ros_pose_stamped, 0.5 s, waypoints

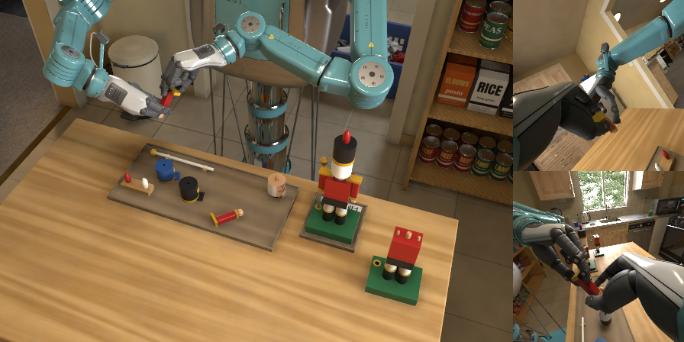R 446 -76 1169, -65 31 -69, 46 89 -3, 12, tips 15 28 124, 15 65 126, 6 45 63. L 423 -63 1196, 43 -42 -80, -73 36 -58, 5, tips 15 -33 124, 16 -61 125, 7 -45 63. Base. Camera 1231 488 1972, -62 -27 -73, -39 92 -1
right_pose: {position: {x: 0.4461, y: -0.0760, z: 1.1688}, orientation: {x: -0.225, y: -0.891, z: -0.079, w: 0.385}}
right_gripper: {position: 0.0124}
right_thumb: {thumb_x: 0.0155, thumb_y: 0.0275, thumb_z: 0.1243}
right_index: {index_x: 0.0154, index_y: 0.0645, index_z: 0.1256}
right_middle: {middle_x: 0.0065, middle_y: 0.0453, middle_z: 0.0634}
left_pose: {position: {x: 0.4225, y: -0.0633, z: 1.1958}, orientation: {x: -0.479, y: 0.820, z: -0.303, w: 0.084}}
left_gripper: {position: 0.0046}
left_thumb: {thumb_x: 0.0152, thumb_y: -0.0330, thumb_z: 0.1240}
left_index: {index_x: 0.0157, index_y: -0.0606, index_z: 0.1252}
left_middle: {middle_x: 0.0067, middle_y: -0.0445, middle_z: 0.0631}
base: {forward: 0.0000, left: 0.0000, turn_left: 0.000}

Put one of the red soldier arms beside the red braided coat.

right_pose: {position: {x: 0.4561, y: -0.0820, z: 1.1794}, orientation: {x: -0.227, y: -0.892, z: -0.079, w: 0.382}}
right_gripper: {position: 0.0155}
right_thumb: {thumb_x: 0.0156, thumb_y: 0.0248, thumb_z: 0.1242}
right_index: {index_x: 0.0148, index_y: 0.0689, index_z: 0.1256}
right_middle: {middle_x: 0.0065, middle_y: 0.0437, middle_z: 0.0710}
left_pose: {position: {x: 0.4223, y: -0.0629, z: 1.1969}, orientation: {x: -0.479, y: 0.820, z: -0.303, w: 0.085}}
left_gripper: {position: 0.0000}
left_thumb: {thumb_x: 0.0163, thumb_y: -0.0450, thumb_z: 0.1205}
left_index: {index_x: 0.0176, index_y: -0.0486, index_z: 0.1212}
left_middle: {middle_x: 0.0067, middle_y: -0.0450, middle_z: 0.0630}
